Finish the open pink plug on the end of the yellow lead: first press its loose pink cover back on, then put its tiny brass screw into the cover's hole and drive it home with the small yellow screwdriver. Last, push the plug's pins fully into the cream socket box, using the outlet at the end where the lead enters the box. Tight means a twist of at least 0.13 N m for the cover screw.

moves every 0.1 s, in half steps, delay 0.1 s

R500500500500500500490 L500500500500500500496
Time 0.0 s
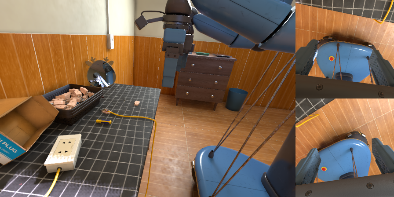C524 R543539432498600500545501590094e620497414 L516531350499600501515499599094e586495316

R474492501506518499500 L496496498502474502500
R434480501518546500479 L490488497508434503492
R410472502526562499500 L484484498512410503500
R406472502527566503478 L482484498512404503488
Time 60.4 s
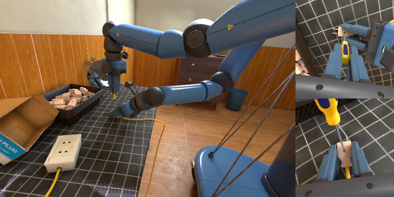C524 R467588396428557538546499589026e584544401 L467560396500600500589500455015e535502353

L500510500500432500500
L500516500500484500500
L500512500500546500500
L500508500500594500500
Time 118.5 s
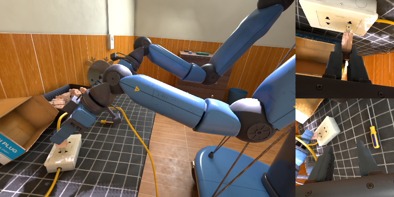C524 R467557376452575455513557581043e571538410 L442570328431571485522500402015e560541318

hold
hold
hold
hold
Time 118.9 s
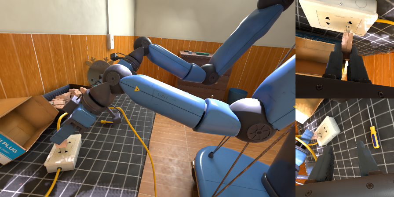C524 R467557376452575455513557581043e571538410 L442570328431571485522500402015e560541318

hold
hold
hold
hold
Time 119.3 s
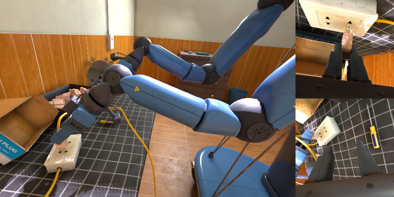C524 R467557376452575455513557581043e571538410 L442570328431571485522500402015e560541318

hold
hold
hold
hold
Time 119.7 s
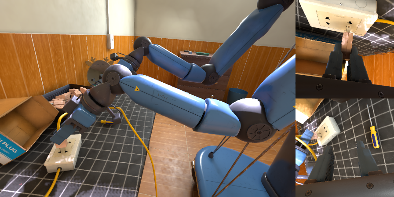C524 R467557376452575455513557581043e571538410 L442570328431571485522500402015e560541318

hold
hold
hold
hold
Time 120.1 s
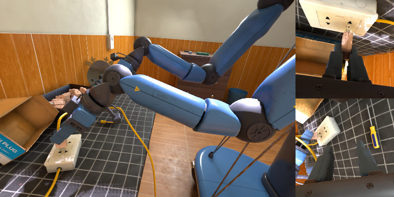C524 R467557376452575455513557581043e571538410 L442570328431571485522500402015e560541318

hold
hold
hold
hold
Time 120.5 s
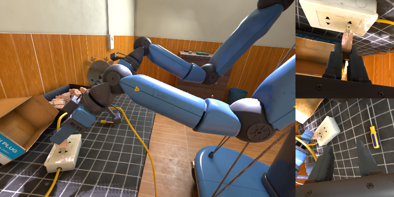C524 R467557376452575455513557581043e571538410 L442570328431571485522500402015e560541318

hold
hold
hold
hold
hold
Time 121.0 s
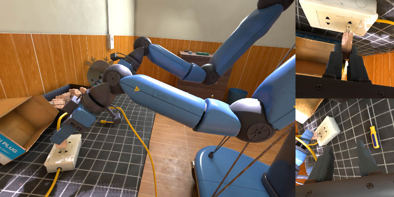C524 R467557376452575455513557581043e571538410 L442570328431571485522500402015e560541318

hold
hold
hold
hold
hold
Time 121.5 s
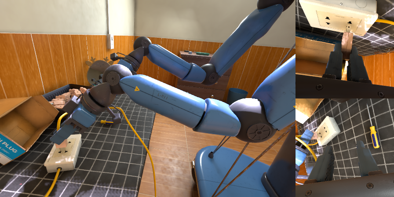C524 R467557376452575455513557581043e571538410 L442570328431571485522500402015e560541318

hold
hold
hold
hold
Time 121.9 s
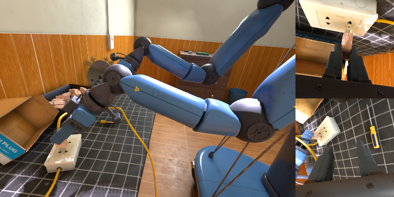C524 R467557376452575455513557581043e571538410 L442570328431571485522500402015e560541318

hold
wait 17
L498500498
L496502498498500500500
L498502498
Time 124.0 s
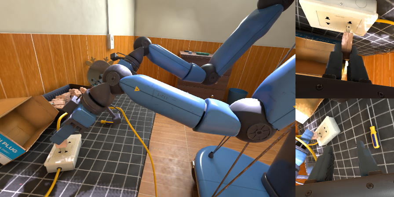C524 R467557376452575455513557581043e571538410 L442570328431571485522500402015e560541318

hold
hold
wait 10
L500504500
L500508500
